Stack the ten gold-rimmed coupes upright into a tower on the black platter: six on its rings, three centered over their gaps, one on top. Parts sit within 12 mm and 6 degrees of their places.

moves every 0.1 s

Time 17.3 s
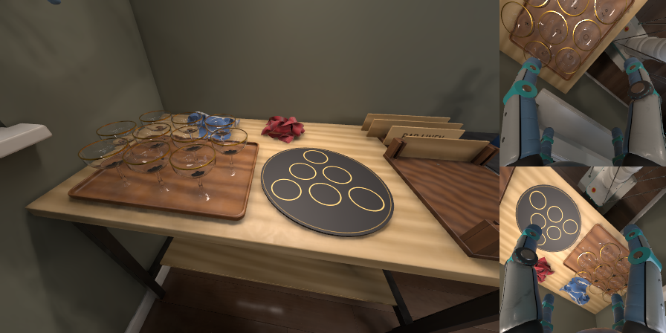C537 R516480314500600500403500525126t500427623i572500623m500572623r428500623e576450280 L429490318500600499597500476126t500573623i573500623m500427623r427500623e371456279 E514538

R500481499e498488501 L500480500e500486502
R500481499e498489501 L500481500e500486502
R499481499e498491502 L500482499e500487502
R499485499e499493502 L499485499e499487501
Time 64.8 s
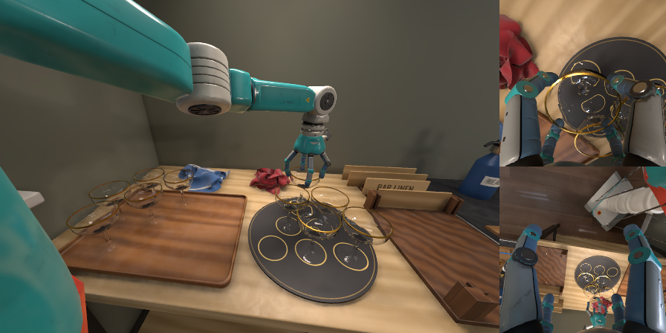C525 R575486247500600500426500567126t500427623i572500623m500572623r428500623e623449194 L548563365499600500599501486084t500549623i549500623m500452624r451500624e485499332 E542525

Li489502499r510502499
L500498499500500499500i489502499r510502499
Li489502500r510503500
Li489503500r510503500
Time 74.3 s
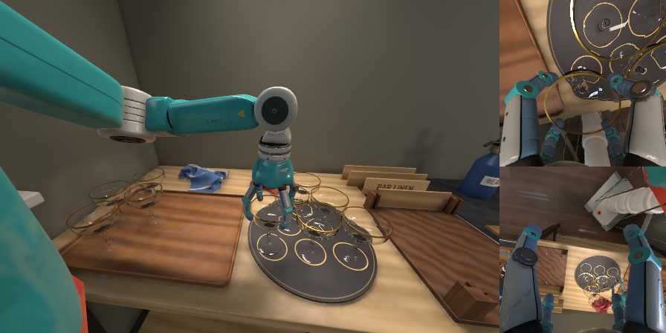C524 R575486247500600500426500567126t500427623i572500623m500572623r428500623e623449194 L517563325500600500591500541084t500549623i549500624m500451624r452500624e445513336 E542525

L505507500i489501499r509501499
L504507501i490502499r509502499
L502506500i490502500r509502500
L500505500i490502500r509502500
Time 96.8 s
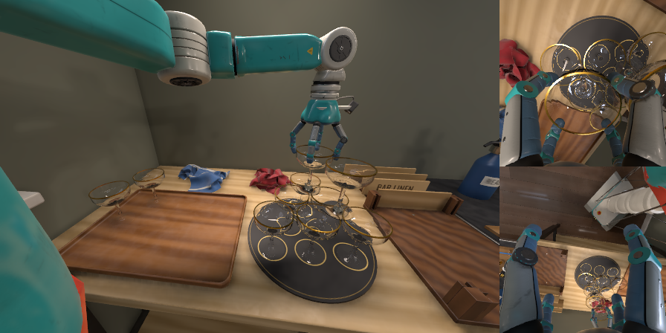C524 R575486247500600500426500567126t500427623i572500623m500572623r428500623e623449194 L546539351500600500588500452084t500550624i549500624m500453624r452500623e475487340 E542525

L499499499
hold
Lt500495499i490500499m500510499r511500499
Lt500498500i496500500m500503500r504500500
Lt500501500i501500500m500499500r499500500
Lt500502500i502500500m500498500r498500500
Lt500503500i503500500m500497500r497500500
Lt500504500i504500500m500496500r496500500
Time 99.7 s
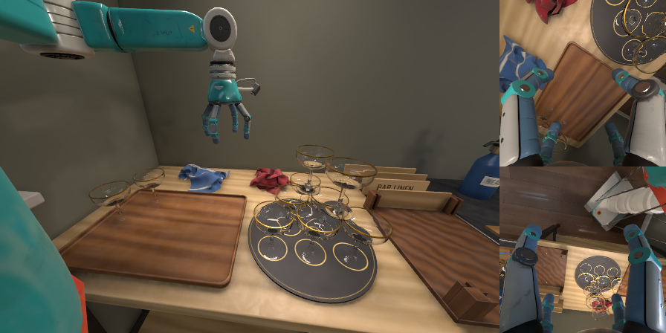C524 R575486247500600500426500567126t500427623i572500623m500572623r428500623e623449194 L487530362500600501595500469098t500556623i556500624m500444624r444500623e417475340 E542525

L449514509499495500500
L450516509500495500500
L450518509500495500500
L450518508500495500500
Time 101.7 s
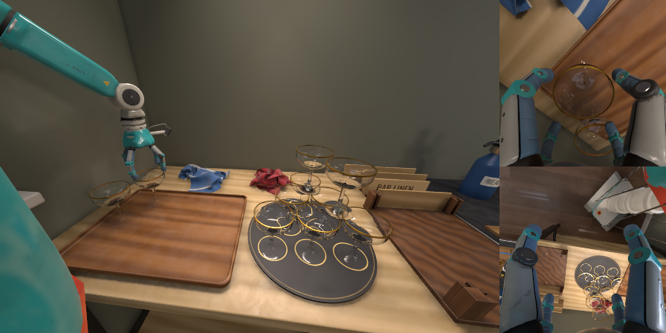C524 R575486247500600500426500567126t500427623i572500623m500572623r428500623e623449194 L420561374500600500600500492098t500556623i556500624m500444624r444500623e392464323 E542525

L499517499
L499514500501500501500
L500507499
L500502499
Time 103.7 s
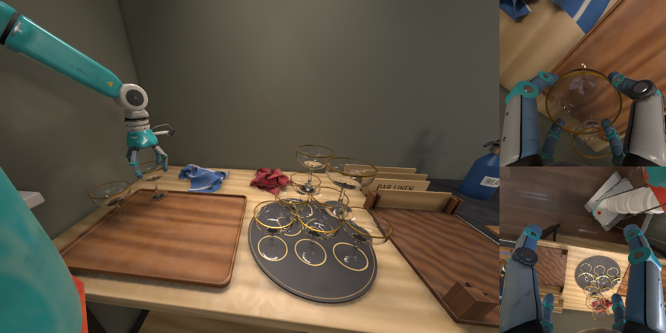C524 R575486247500600500426500567126t500427623i572500623m500572623r428500623e623449194 L424559374500600501600500493085t500551624i548500624m500452624r452500623e393464323 E542525

L535470491500495499500
L542473486500494500500
L545476484499494500500
L546479482499494500500
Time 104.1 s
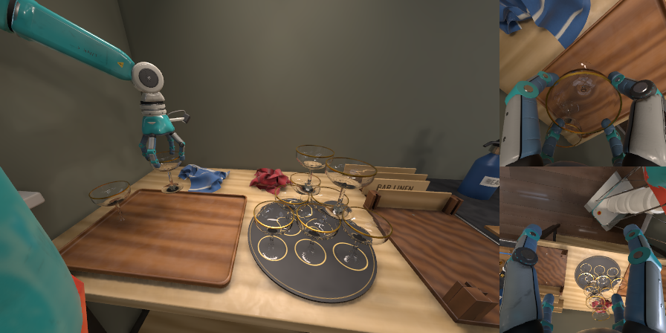C524 R575486247500600500426500567126t500427623i572500623m500572623r428500623e623449194 L442549368500600500600500501085t500551624i548500624m500452624r452500623e394462324 E542525

L546480480500494500500
L547482479500494500500
L547483479500494500500
L547484479500494500500
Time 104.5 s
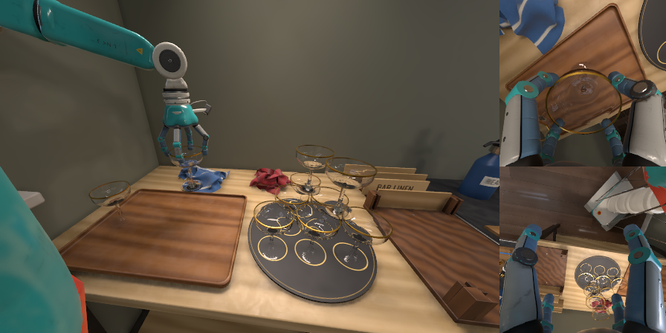C524 R575486247500600500426500567126t500427623i572500623m500572623r428500623e623449194 L463541359500600500599500510085t500551624i548500624m500452624r452500623e399467328 E542525

L547484479500494500500e523515518
L546485478500494499500e526516518
L547486478500494499500e530518518
L547487478499494500500
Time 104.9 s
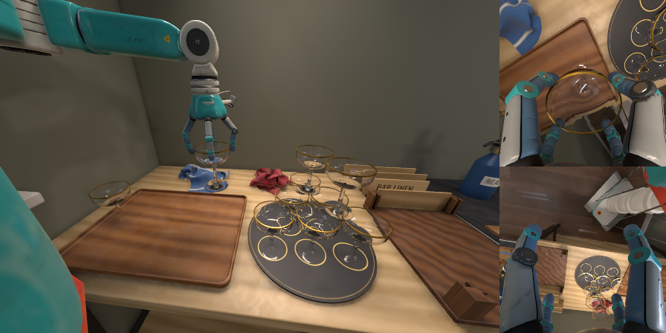C524 R575486247500600500426500567126t500427623i572500623m500572623r428500623e623449194 L484536350500600500598500519085t500551624i548500624m500452624r452500623e410475336 E542525

L547487478499494500500
L548488478500494500500
L548489478500494500500
L548491478500494499500
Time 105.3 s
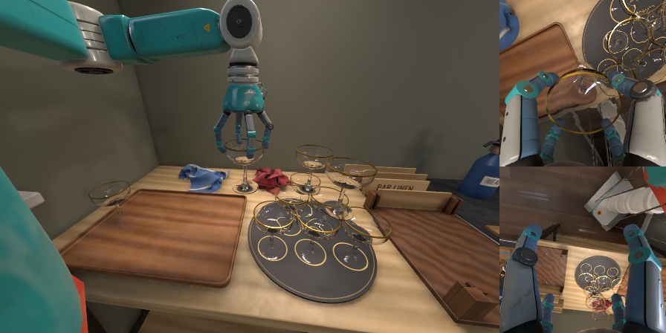C525 R575486247500600500426500567126t500427623i572500623m500572623r428500623e623449194 L505531341500600500596500528085t500551624i548500624m500452624r452500623e430481343 E542525

L547494478500494499500
L547497478500495500500
L544501480500495500500
L536505484500495499500
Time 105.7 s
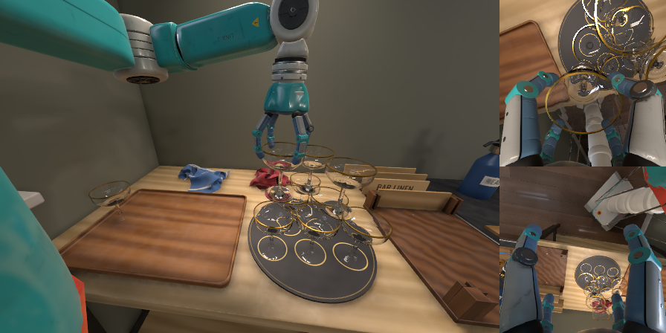C525 R575486247500600500426500567126t500427623i572500623m500572623r428500623e623449194 L522531333500600499594500535085t500551624i548500624m500452624r452500623e451486345 E542525

L525507488
L512504494500498499500
hold
L500498499
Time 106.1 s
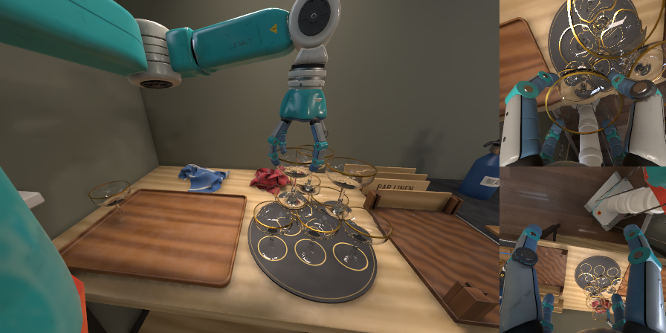C525 R575486247500600500426500567126t500427623i572500623m500572623r428500623e623449194 L530534330501600499592500538085t500551624i548500624m500452624r452500623e458488344 E542525

L499498499
L499499499
L501503500
L503507500501500501500
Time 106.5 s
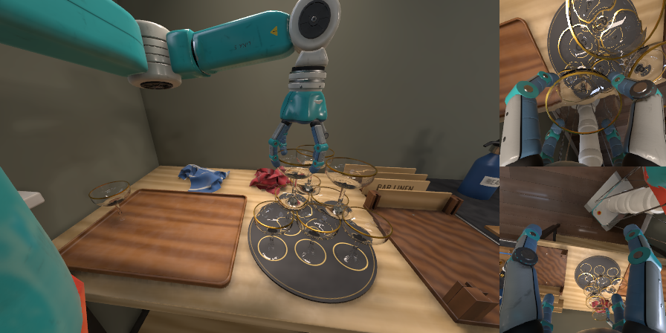C525 R575486247500600500426500567126t500427623i572500623m500572623r428500623e623449194 L530535330501600500592499538085t500551624i548500624m500452624r452500623e458488344 E542525

L503508500
L502507500
L500506500
L499504499
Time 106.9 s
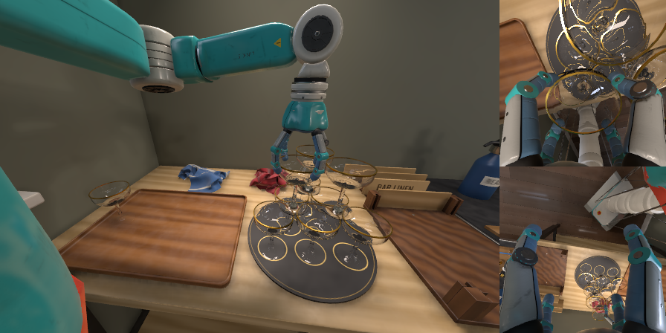C525 R575486247500600500426500567126t500427623i572500623m500572623r428500623e623449194 L531539331500600500592500538085t500551624i548500624m500452624r452500623e460490343 E542525

hold
L500500499
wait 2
L499500499t500495500i489500499m500510499r511500499
Lt500498500i496500500m500504500r504500500
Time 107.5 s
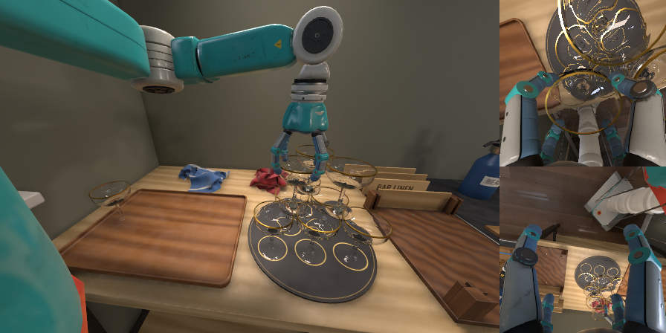C524 R575486247500600500426500567126t500427623i572500623m500572623r428500623e623449194 L531539331500600500592500538086t500551623i548500623m500452623r451500623e460490343 E542525

Lt500501500i501500500m500499500r499500500
Lt500502500i502500500m500498500r498500500
Lt500503500i503500500m500497500r497500500
Lt500504500i504500500m500496500r496500500
Lt500504500i506500500m500494500r495500500
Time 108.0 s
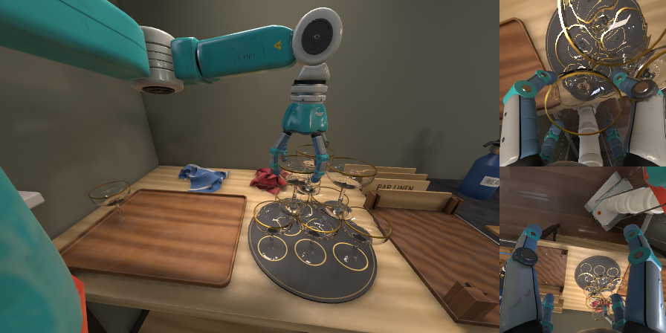C525 R575486247500600500426500567126t500427623i572500623m500572623r428500623e623449194 L531539331500600500592500538091t500554623i551500623m500450623r449500623e460490343 E542525

Lt500502500r496500500
Lr497500500
hold
hold
L500493499
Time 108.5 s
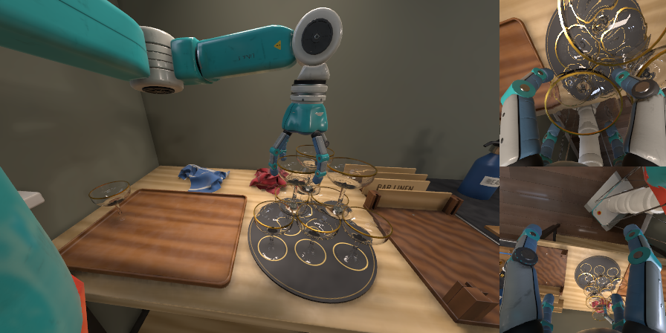C524 R575486247500600500426500567126t500427623i572500623m500572623r428500623e623449194 L531539331500600500592500538099t500556623i556500623m500444623r444500623e460490343 E542525

L499487499
L498479499
L494475500
L480473503
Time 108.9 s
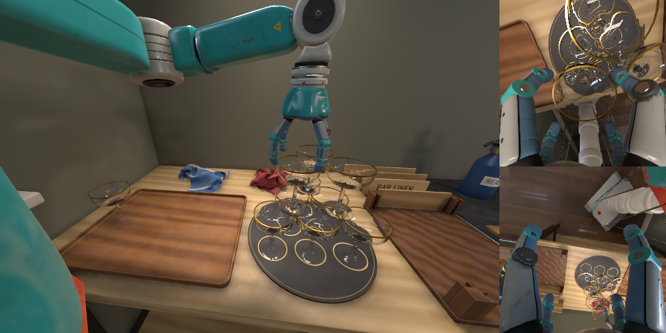C524 R575486247500600500426500567126t500427623i572500623m500572623r428500623e623449194 L530532331500600500592500538099t500556623i556500623m500444623r444500623e459486344 E542525

L463476505
L451483507
L447491507
L447496507
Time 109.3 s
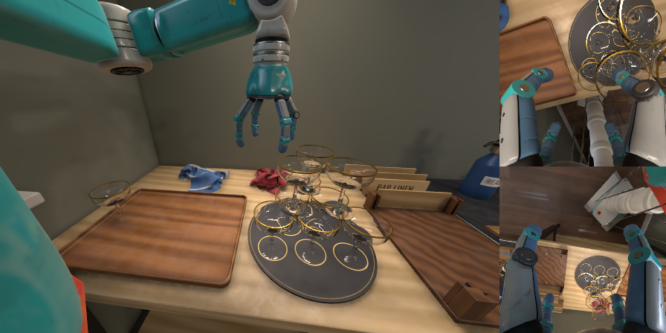C525 R575486247500600500426500567126t500427623i572500623m500572623r428500623e623449194 L511524334500600501592499538099t500556623i556500623m500444623r444500623e440481345 E542525

L447499508
L446502508
L446505508
L447508508
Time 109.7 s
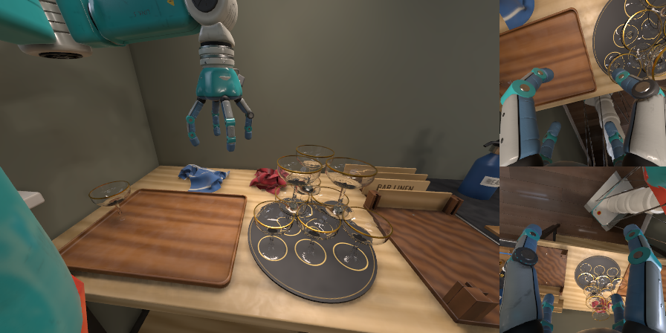C525 R575486247500600500426500567126t500427623i572500623m500572623r428500623e623449194 L488526338500600501592499538099t500556623i556500623m500444623r444500623e416474339 E542525

L448510507
L449512507
L449513508
L449515508
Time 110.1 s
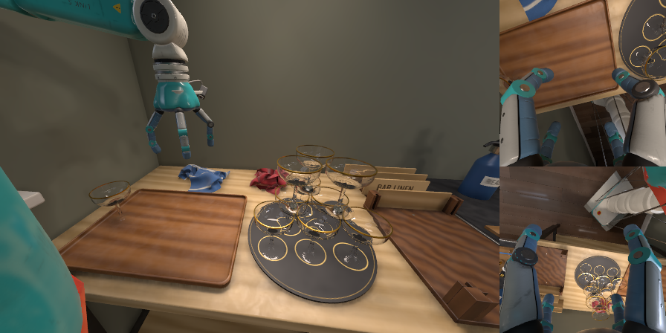C524 R575486247500600500426500567126t500427623i572500623m500572623r428500623e623449194 L466531341500600500592500538099t500556623i556500623m500444623r444500623e397460325 E542525

L449516508
L450517508
L451518508
L451520508
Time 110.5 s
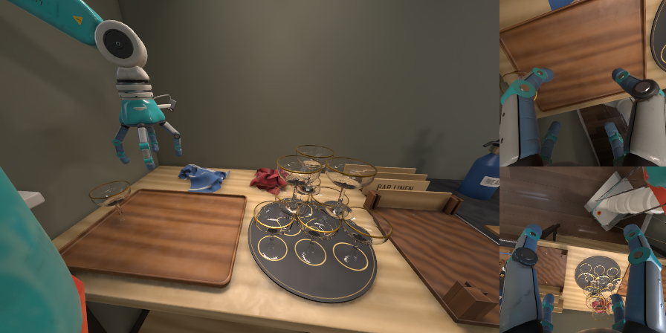C524 R575486247500600500426500567126t500427623i572500623m500572623r428500623e623449194 L444539345500600500592500538099t500556623i556500623m500444623r444500623e392444314 E542525

L450521508
L450521509
L452521508
L453523508
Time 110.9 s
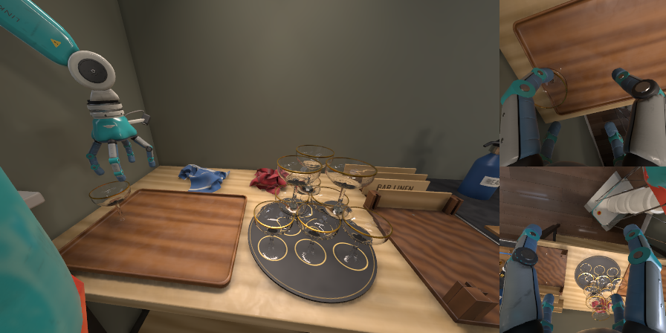C524 R575486247500600500426500567126t500427623i572500623m500572623r428500623e623449194 L423549348500600500592500538099t500556623i556500623m500444623r444500623e392441310 E542525

L455524508
L461523506
L470519504
L484511502
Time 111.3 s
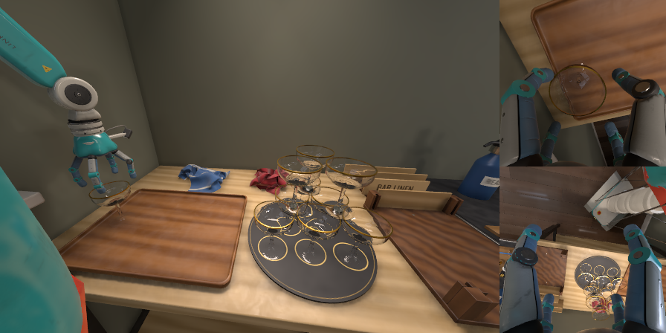C524 R575486247500600500426500567126t500427623i572500623m500572623r428500623e623449194 L406559351500600500592500538099t500556623i556500623m500444623r444500623e391445312 E542525

hold
hold
hold
L500507499
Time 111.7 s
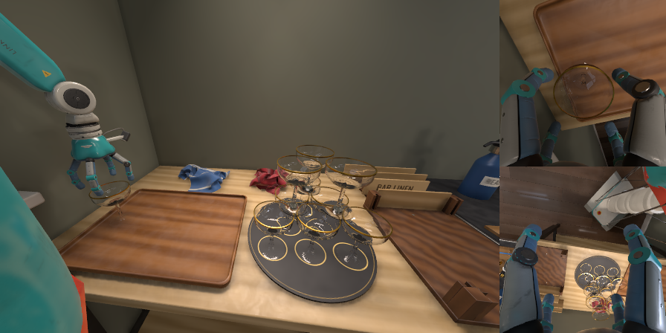C524 R575486247500600500426500567126t500427623i572500623m500572623r428500623e623449194 L405560351500600500592500538099t500556623i556500623m500444623r444500623e391446313 E542525

L500515498
L500517498
L499513499
L499507500
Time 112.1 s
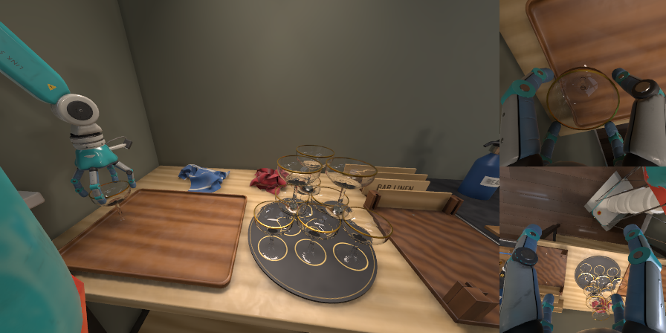C525 R575486247500600500426500567126t500427623i572500623m500572623r428500623e623449194 L405567350500600500592500538099t500556623i556500623m500444623r444500623e390451315 E542525

hold
hold
hold
Lt500493500i493500500m500508500r508500500
Li489500500m500511500r511500500
